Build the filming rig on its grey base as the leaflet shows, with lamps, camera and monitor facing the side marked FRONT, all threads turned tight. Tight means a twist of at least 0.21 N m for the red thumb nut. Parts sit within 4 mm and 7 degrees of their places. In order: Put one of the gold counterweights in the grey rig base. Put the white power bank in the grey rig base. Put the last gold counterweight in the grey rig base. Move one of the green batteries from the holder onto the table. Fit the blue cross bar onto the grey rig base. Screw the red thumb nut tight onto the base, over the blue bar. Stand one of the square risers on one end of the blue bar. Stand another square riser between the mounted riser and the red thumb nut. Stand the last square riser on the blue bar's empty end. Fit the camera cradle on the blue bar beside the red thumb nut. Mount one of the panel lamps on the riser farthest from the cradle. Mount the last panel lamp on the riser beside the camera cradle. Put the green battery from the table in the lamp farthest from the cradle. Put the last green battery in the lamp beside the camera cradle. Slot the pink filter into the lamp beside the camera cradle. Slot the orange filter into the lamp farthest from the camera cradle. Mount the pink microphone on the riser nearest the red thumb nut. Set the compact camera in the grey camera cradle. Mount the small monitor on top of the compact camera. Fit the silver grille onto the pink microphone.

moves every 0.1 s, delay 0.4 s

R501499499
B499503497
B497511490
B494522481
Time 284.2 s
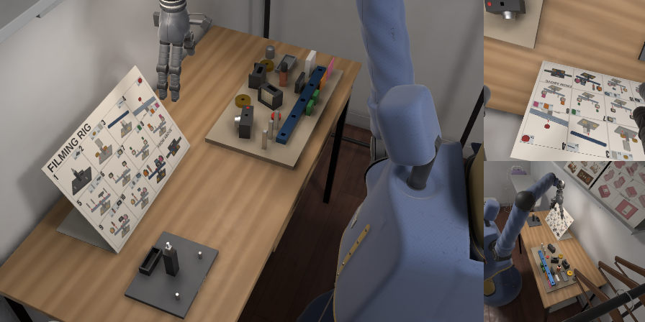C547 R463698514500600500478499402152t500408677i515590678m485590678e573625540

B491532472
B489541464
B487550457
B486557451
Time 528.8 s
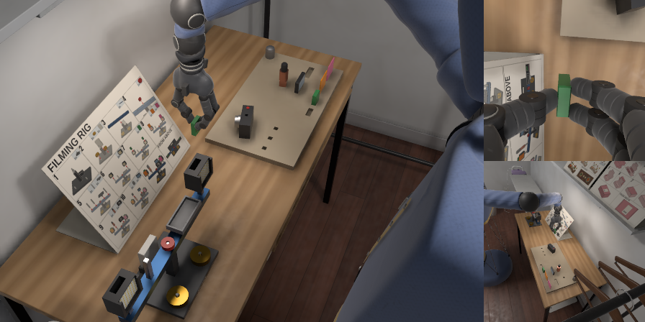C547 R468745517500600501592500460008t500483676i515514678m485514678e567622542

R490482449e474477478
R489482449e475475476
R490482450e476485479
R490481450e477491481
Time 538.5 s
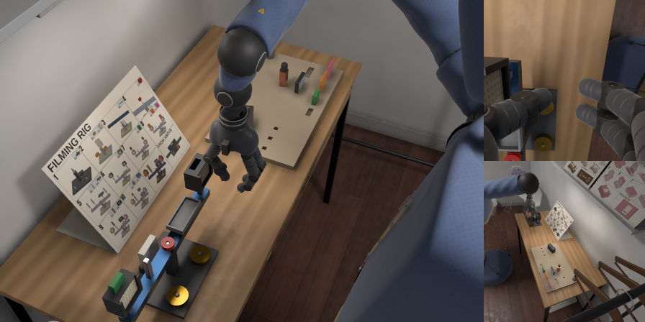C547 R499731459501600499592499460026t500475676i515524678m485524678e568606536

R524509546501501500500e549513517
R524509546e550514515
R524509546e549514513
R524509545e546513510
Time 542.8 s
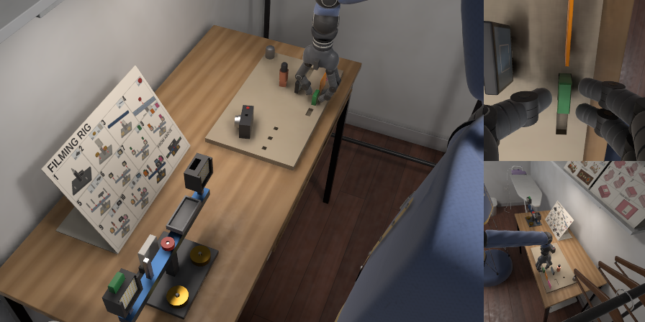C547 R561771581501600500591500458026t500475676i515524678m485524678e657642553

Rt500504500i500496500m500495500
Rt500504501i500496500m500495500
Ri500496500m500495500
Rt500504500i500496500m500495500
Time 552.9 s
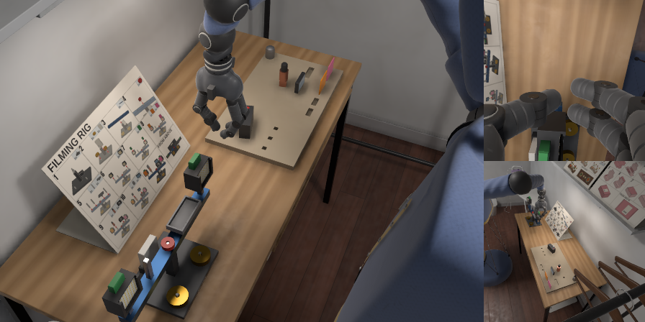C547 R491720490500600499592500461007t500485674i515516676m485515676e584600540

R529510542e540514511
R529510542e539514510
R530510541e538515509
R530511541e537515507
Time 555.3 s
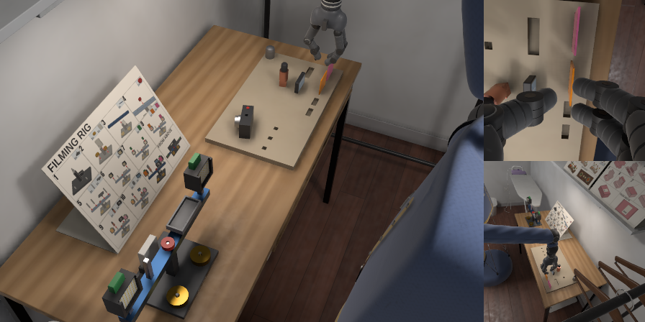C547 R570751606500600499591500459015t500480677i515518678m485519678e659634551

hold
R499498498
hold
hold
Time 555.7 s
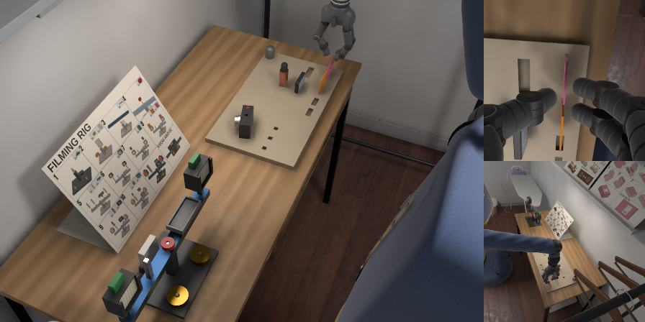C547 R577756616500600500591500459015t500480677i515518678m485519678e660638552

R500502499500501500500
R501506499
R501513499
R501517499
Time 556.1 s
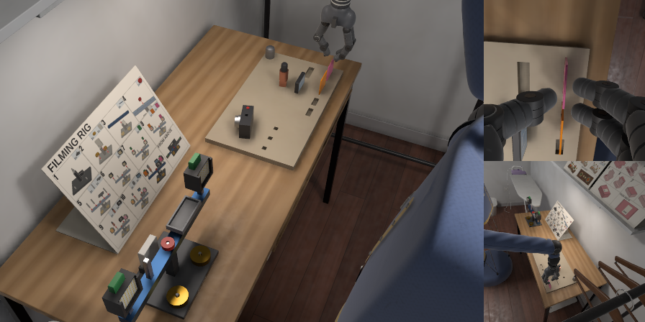C547 R577756616500600500591500459015t500480677i515518678m485519678e660638552

R500514499
R500509498
hold
hold
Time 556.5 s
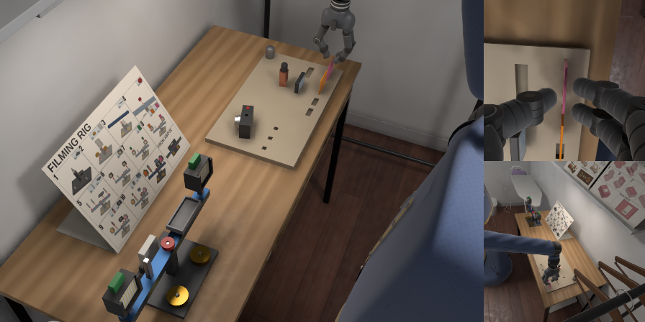C547 R577762616500600500591500458015t500480677i515518678m485519678e658640552

hold
Rt500504500i500497500m500496500
Rt500505500i500496500
Rt500505500i500496500m500495500
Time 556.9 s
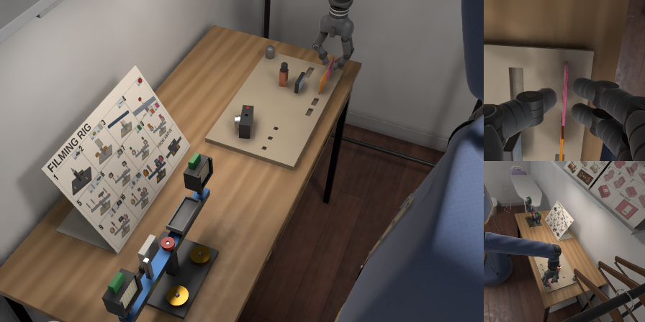C547 R577765616500600500591500458015t500480677i515518678m485519678e658641552

Rt500505500i500496500m500495500
Rt500505500i500496500m500495500
Rt500505500i500496500m500495500
Rt500504500i500495500m500495500
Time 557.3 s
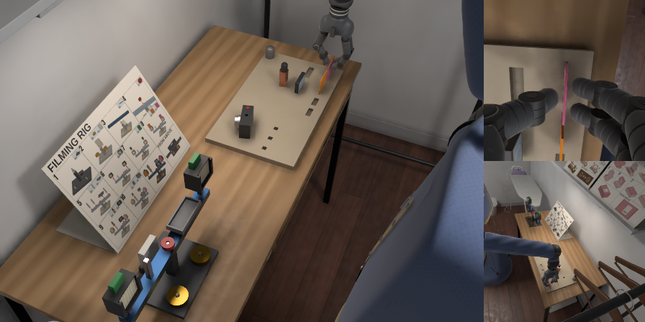C547 R577765616500600500591500458007t500485677i515515678m485515678e658641552

Rt500502499i500499499m500499499
Rt500505497i500497498m500496498
R500499499t500509495i500494497m500494497
Rt500510495i500493497m500493497
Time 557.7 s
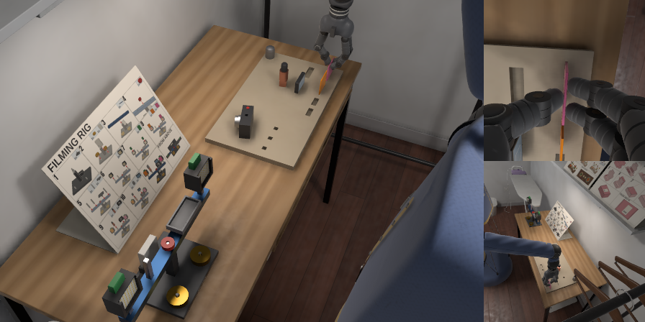C547 R577765616500600500591500458000t500489677i515511678m485511679e658641552

R500497498t500509496
R501493498m500493497
R500486499
R500477498
R498468496
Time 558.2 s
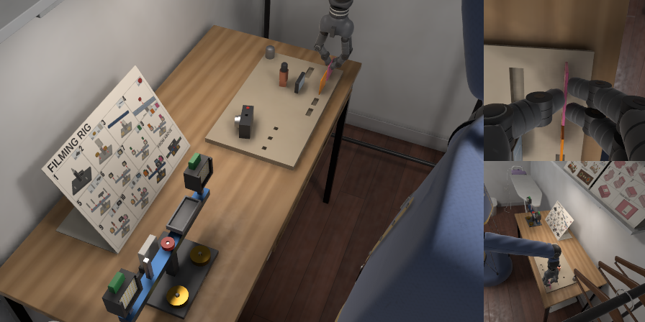C547 R577765616500600500591500458000t500490676i515511678m485511678e658641552

R494459490e500486498
R489453482
R483456471
R478465463
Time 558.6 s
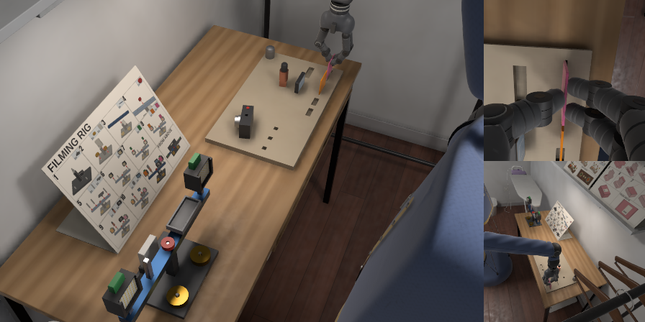C547 R577756616500600500591500458000t500490676i515511677m485511678e661639552

R474475458
R471482454e487490502
R470486453e486489502
R470487452499499500500e485491502
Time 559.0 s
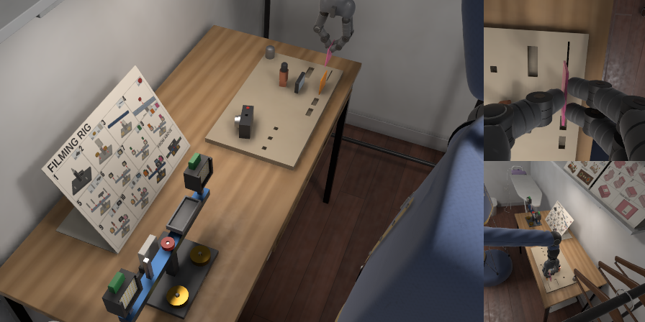C547 R570739605499600501591501458000t500490676i515511677m485511678e663633550

R472488452e483494503
R471487452e483489502
R471487452e479479500
R471488452e476479500
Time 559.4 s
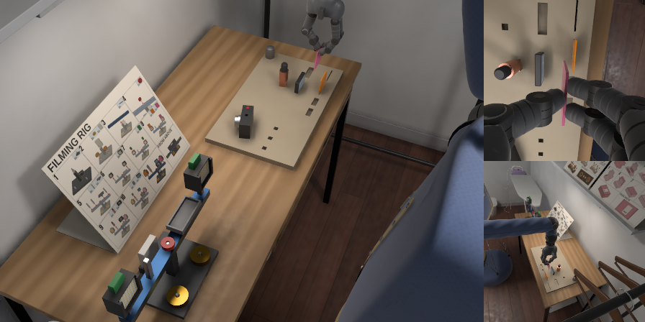C547 R559733588500600501591500459000t500490676i515511677m485511678e658628550

R471487452499499500500e475485501
R471488453e474489501
R471488452e472490501
R470487452e469488500
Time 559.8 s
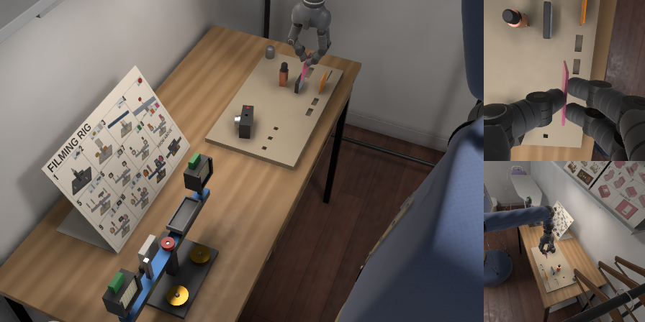C547 R546728567500600501591500459000t500490676i515511677m485511678e650620550

R470487452e467480497
R471487452e466473493
R471487452499499500500e465477493
R471488453e465484494
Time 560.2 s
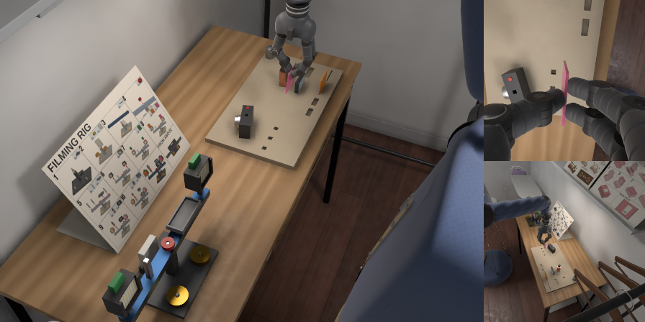C547 R532722545500600501592500460000t500490676i515511677m485511678e637613550

R471488453e464487494
R471488453e464489494
R471488453e463489492
R471487452e462489490
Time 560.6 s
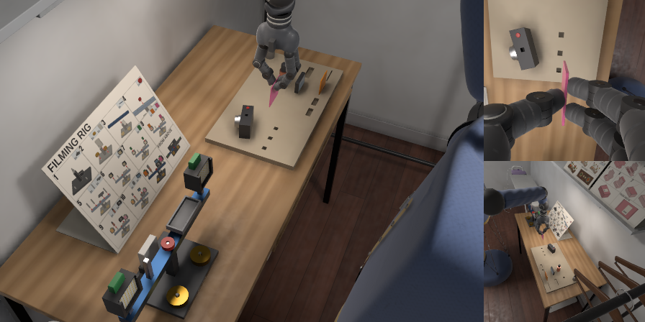C547 R519717524500600501592500461000t500490676i515511677m485511678e620602547

R471487453e462490489
R471487453499499501500e461491487
R471488453e461491486
R472488454e461492484
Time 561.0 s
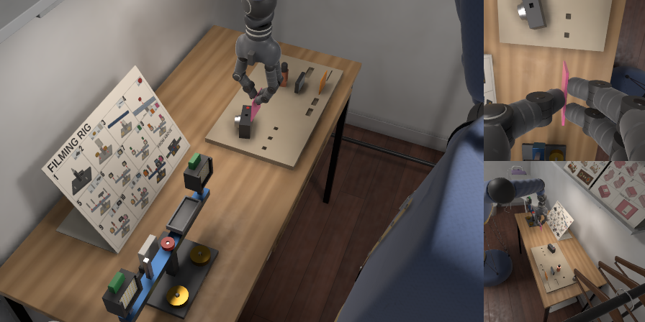C547 R507713507500600501592500461000t500490676i515511677m485511678e602596542

R472488454500500500500e460492482
R472489453e460493480
R472494455e461496481
R475499459e464500483
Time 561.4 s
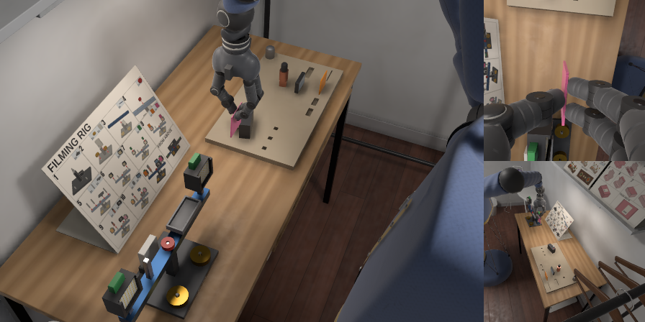C547 R493707484500600500592500462000t500490676i515511677m485511678e584590535

R483505471e474504490
R492509484
R497506494
hold
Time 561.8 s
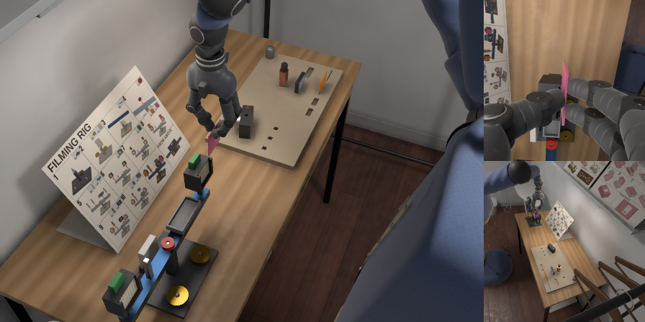C547 R481705465500600501592500461000t500490676i515511677m485511678e565587525

hold
hold
R500499498
R499501498499500498500
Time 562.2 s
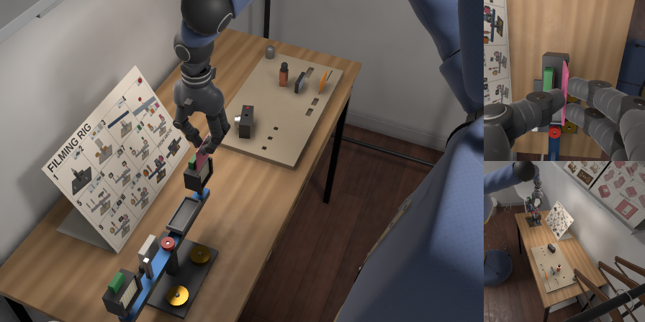C547 R478708461500600500592500462000t500490676i515511677m485511678e561588524

R498503498498500495500
R498505498
R499505498500500498500
R501504498
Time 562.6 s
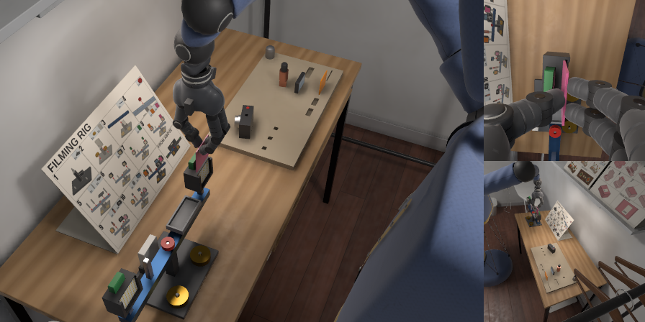C547 R478708461500600500592500462000t500490676i515511677m485511678e560589524

R501504498
R501505498
R500506499
R500498499
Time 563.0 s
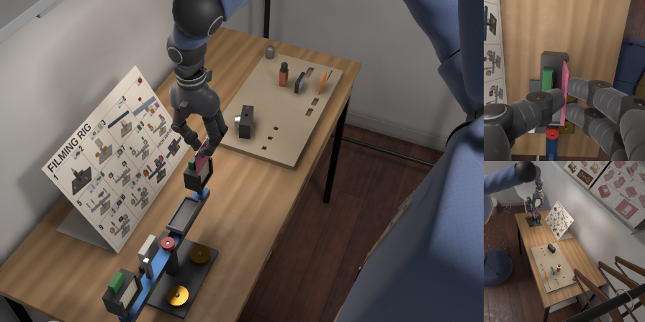C547 R477710461505600498592495462000t500490676i515511677m485511678e557590523

hold
R500496498
hold
hold
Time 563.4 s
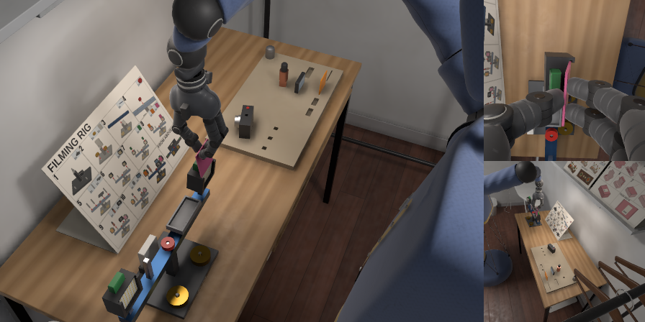C547 R478712461505600498592494462000t500490676i515511677m485511677e557591523

hold
R500500499
R500502498
R500504498
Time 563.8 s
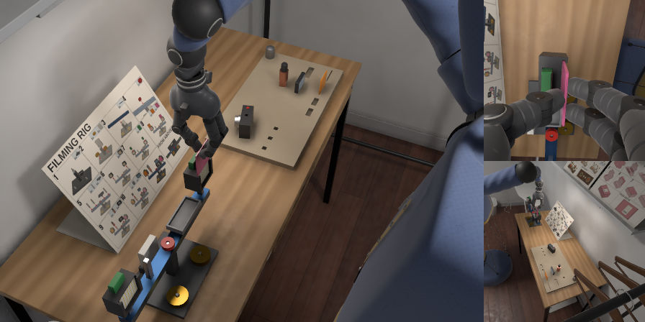C547 R478711461505600498592495462000t500490676i515511677m485511678e557591523

R500504498
R501504499
R501504498
R501504498500499501500
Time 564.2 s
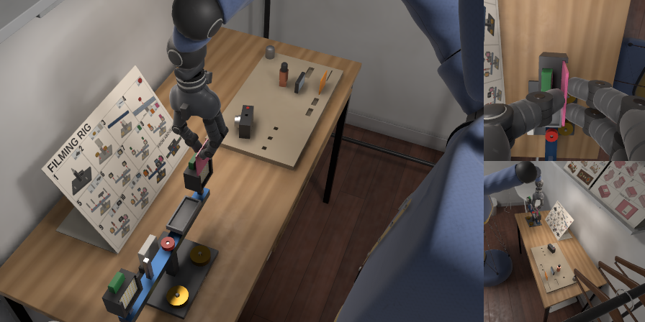C547 R478712461505600498592495462000t500490676i515511677m485511678e557592523

R501504498
R501504499
R500504499
R500504498
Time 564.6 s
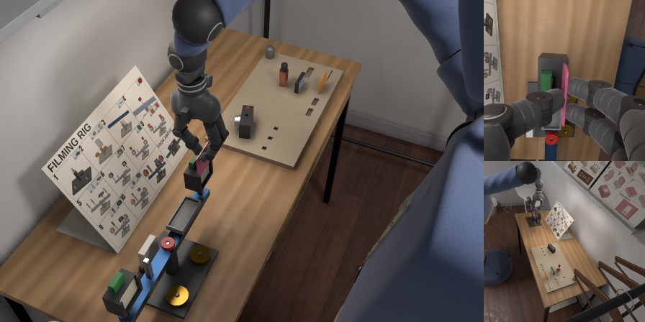C547 R478714461505600498592495462000t500490676i515511677m485511678e556593524

R501504498
R501503498
hold
hold
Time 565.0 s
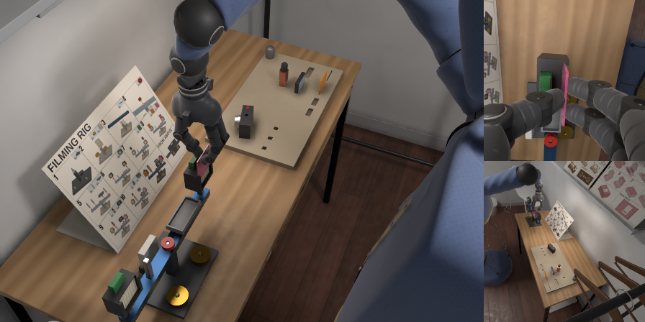C547 R478716461504600498593495462000t500490676i515511677m485511678e556595525

hold
R500497499t500504499i500497499m500496499
R500496499t500501500i500499500m500499500
R500494498t500498500i500502500m500501500
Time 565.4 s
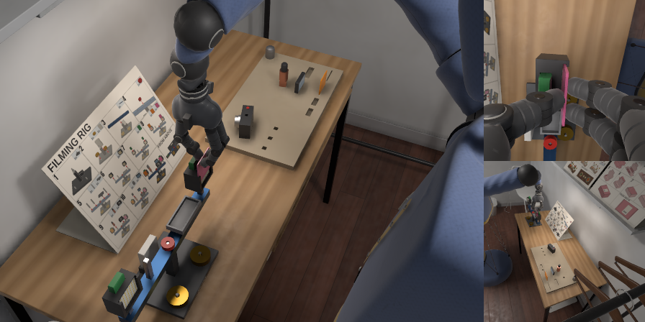C547 R478718461504600498593495462000t500490676i515511677m485511678e556595525

R500493498t500497500i500503500m500503500
R500493498t500496499i500504499m500504499
R500493499t500494500i500505500m500505500
R500495499i500503500
Ri500502501
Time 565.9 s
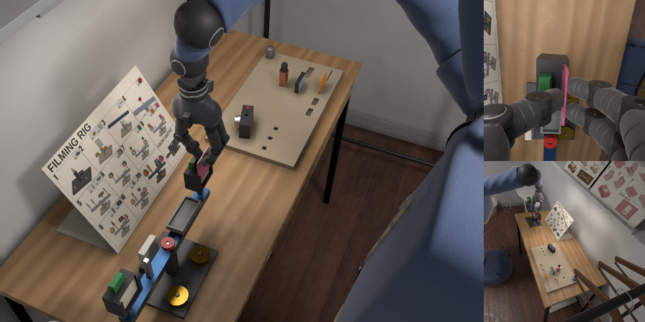C547 R478716461504600498593495462001t500488677i515512678m485512678e556594525

hold
Rt500499500
hold
R501499499t500498500i500501500m500502500
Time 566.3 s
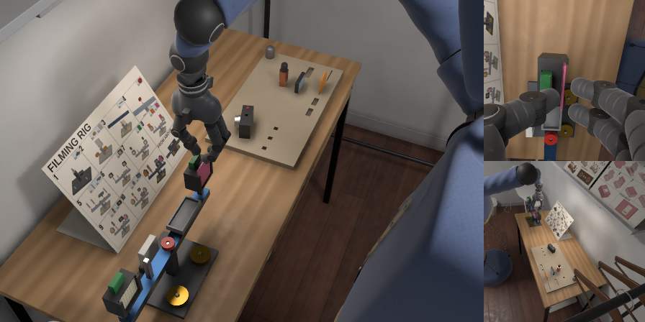C547 R478714461504600498593495462012t500482676i515517677m485516678e557593525

R504501504
R509503511t500499500e512502508
R517506522e522504515
R523508532e531508521
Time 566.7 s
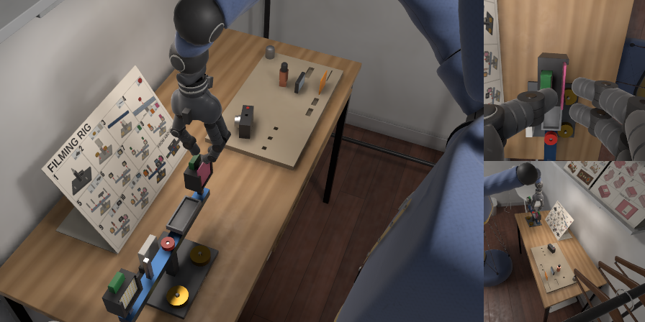C547 R478714461504600498593495462015t500481677i515518678m485518678e557593525

R527510539e537510524
R528510541e540511524
R528510541e540511522
R528511540501501500500e540512520
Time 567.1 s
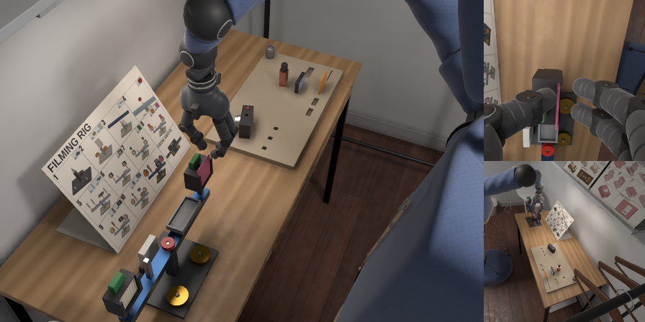C547 R485717471504600498592496462016t500480677i515518678m485519678e566595531

R528511540501501501500e543512519
R529511541e543513517
R529510541e541513515
R528511541e539514513
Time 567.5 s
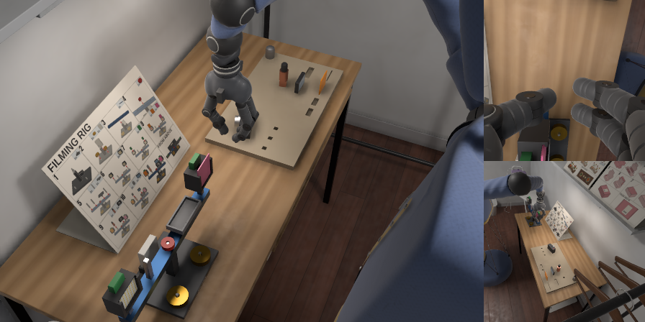C547 R497723490504600498592496462016t500480677i515518678m485519678e584600540

R528511540501501500500e539514511
R528511541e542515511
R528510541e540515509
R528510541501500500500e539514507
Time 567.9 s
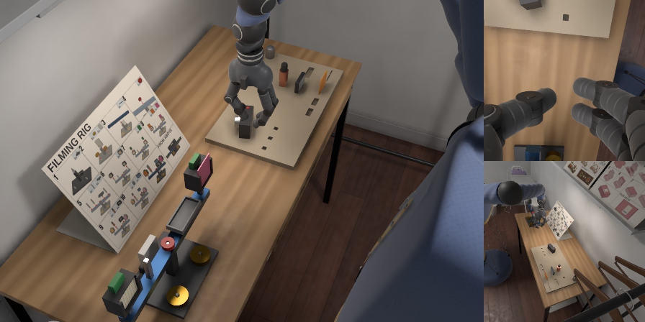C547 R512729511503600498592497461016t500480677i515518678m485519678e603605547

R528511541501501501500e538515505
R529511541e537515504
R529511541
R528510541
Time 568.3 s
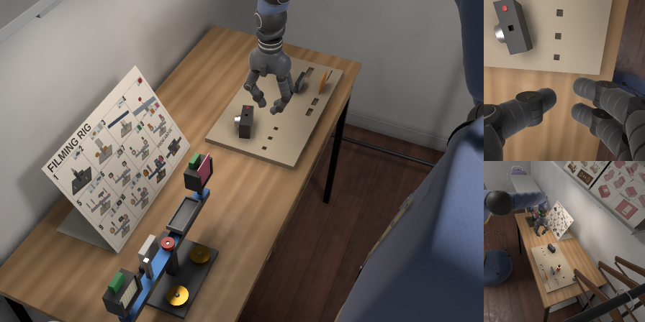C547 R524734530502600498592498461016t500480677i515518678m485519678e621611550

R527510541502501500500e530514501
R528510541e528513500
R528510541e527514500
R528511541501501501500e525514499
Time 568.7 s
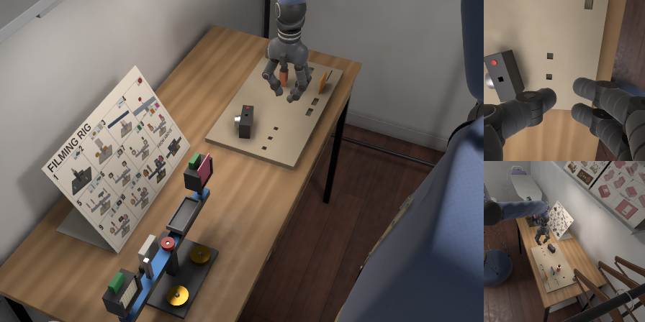C547 R537740549501600498592498460016t500480677i515518678m485519678e637618552

R528511541e522514499
R528510542
R528511541e520522500
R527511541e518522500
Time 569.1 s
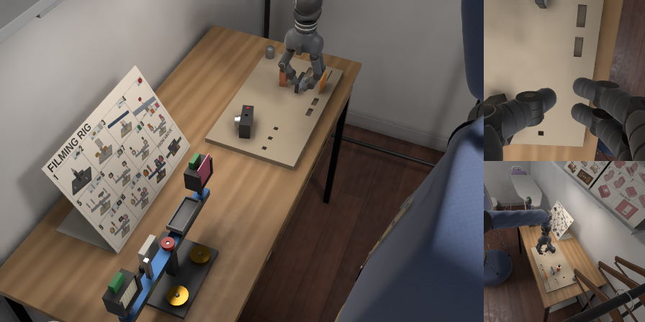C547 R548745566500600499591499459016t500480677i515518678m485519678e649623551

R527512539
R523512534
R516512523
R509509513
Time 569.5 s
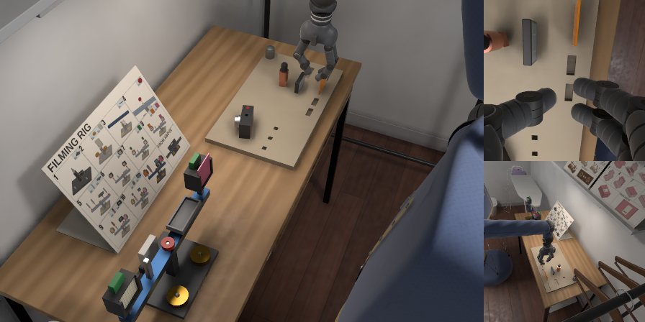C547 R561750585500600499591500459016t500480677i515518678m485519678e658631551

R504503504
hold
R500498498
hold
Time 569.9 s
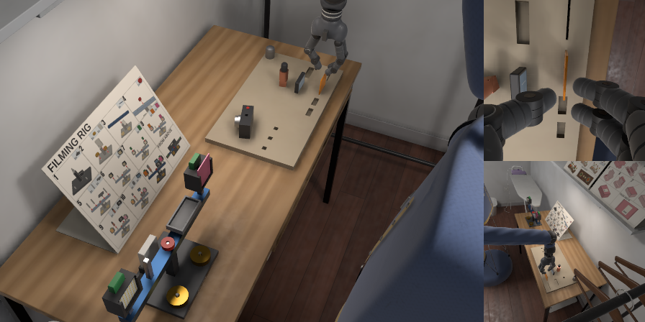C547 R568756597500600499591499459016t500480677i515518678m485519678e660634551

R499499498
R498502497
R498506496500500499500
R499513496499500498500
R499518497499500498500
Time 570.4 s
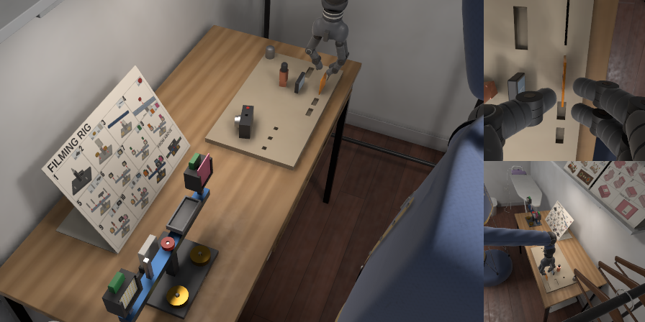C547 R569756597500600499591500458016t500480677i515518678m485519678e661635551

R499515497e491513504
R500509498e499513502
hold
hold
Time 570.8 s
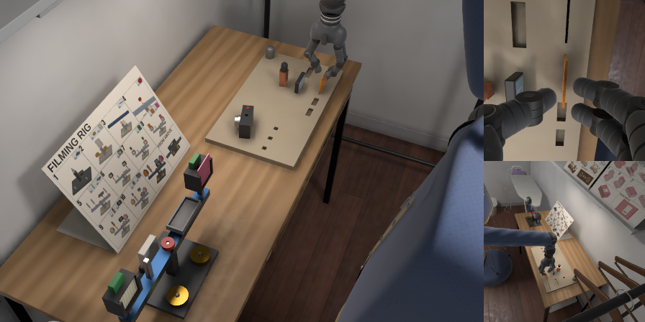C547 R568761596502600498591497458016t500480677i515518678m485519678e657636552

R500498498
Rt500505500i500495500m500495500
hold
Rt500505500i500495500
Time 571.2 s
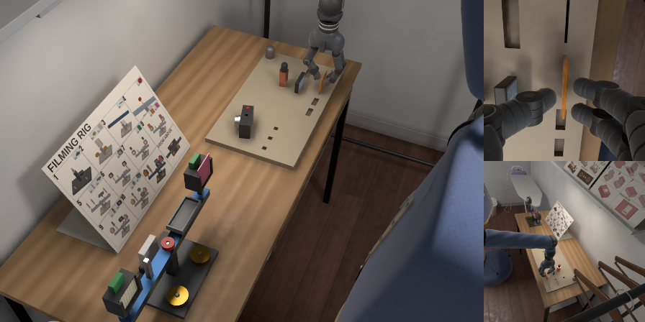C547 R568765596503600498591497459016t500480677i515518678m485519678e657639553

Rt500505500i500495500m500495500
Rt500505500i500495500m500495500
Rt500505500i500495500m500495500
Rt500501500i500498500m500495500
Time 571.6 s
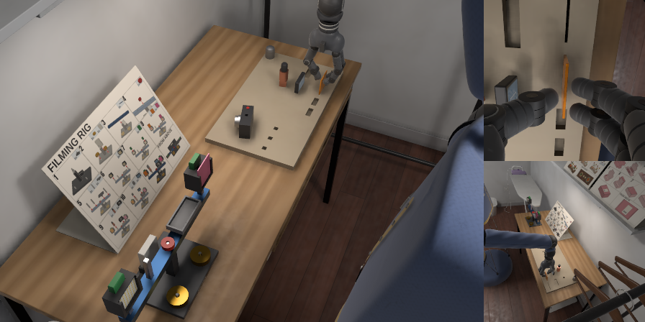C547 R568765596503600498591497459007t500485677i515514678m485514678e657639553

Rt500503499i500497499m500498499
Rt500506497i500495498m500496498
Rt500510495i500492496m500494497
Rt500510495m500494497
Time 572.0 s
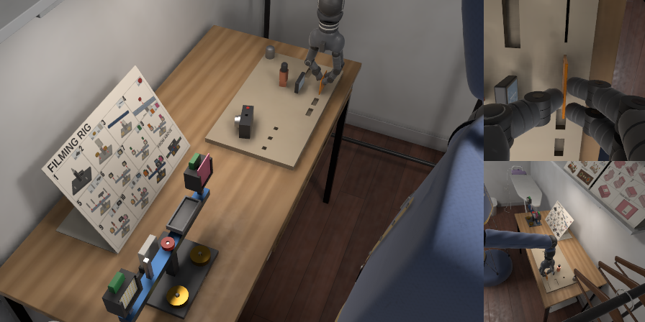C547 R568765596503600498591497459000t500488677i515510679m485511679e657639553

Rt500510496i500492497m500493497
hold
Ri500492497
hold
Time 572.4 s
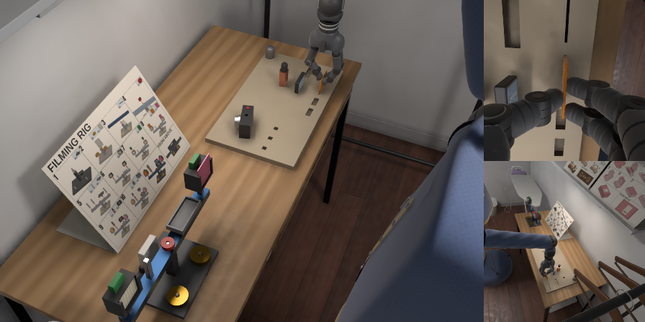C547 R568765596503600498591497459000t500489676i515510678m485510678e657639553

R500495499
R500491499
R498485495
R495480489
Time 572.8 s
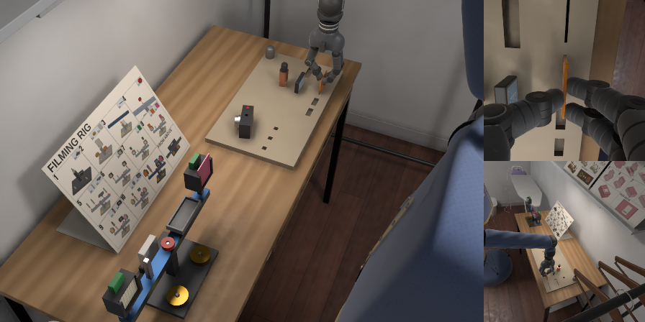C547 R568765596503600498591497459000t500489676i515510678m485510678e657639553

R489478479
R481480465
R475483456e488493502
R475486453e486491502
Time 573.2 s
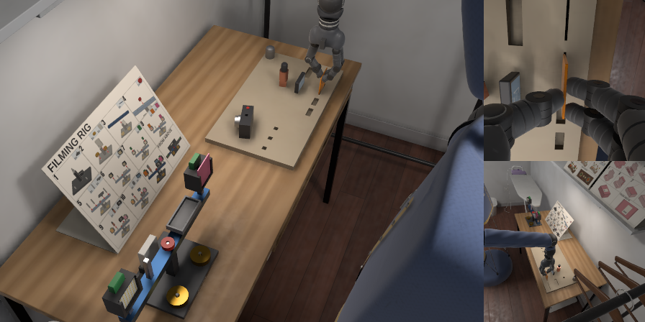C547 R566759593502600499591497459000t500489676i515510678m485510678e658638552

R474486453e486491502
R474486453e482494503
R474486453e481493503
R474487453e479493503
